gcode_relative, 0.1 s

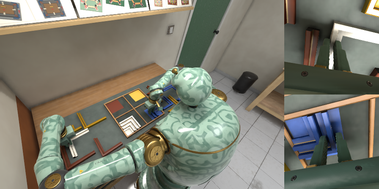R 343 -10 44, 0 1 -100, -1 100 1, 18. L 440 523 33, 0 0 -100, 1 -100 0, 9. Base. Camera -29 414 773, 53 -46 -71, -60 -80 7

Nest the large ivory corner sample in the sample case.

T1 G91 G1 X0.0 Y0.0 Z0.0 A0.0 B0.0 C0.0 S23.9
T2 G91 G1 X0.0 Y0.0 Z0.0 A0.0 B0.0 C0.0 S0.0
